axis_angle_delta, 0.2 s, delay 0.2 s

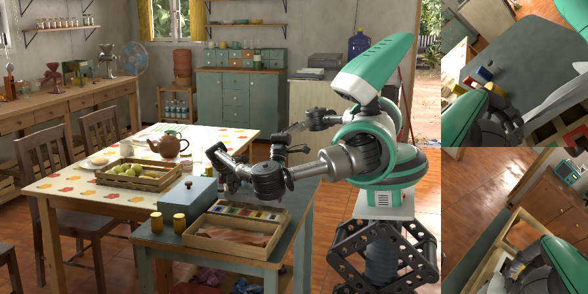R 352 50 908, 1 -1 -100, -4 100 -1, 0, tips 17 43 122, 25 53 126, 3 46 123, -10 43 56, -22 42 51. L 533 54 907, -1 0 -100, -2 100 0, 0, tips 18 -47 121, 24 -62 125, 6 -61 125, -10 -43 56, -22 -42 51. Base. Camera -70 1591 1594, 37 -88 -29, -92 -38 -2

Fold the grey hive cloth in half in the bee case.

right position: 0.8 5.1 -1.3; rotation: 0.70 -0.61 -0.36 0.2; thumb: 0.1 1.7 -0.7; index: -0.4 -1.4 -0.6; middle: 0.2 -0.7 -0.4; ring: 0.0 0.0 0.0; little: 0.0 0.0 0.0
left position: 1.1 5.1 -1.2; rotation: -0.93 -0.16 0.33 0.2; thumb: 0.0 -1.2 -0.5; index: -0.2 1.1 -0.4; middle: 0.0 0.9 -0.4; ring: 0.0 0.0 0.0; little: 0.0 0.0 0.0
base: 0.0 0.0 0.0
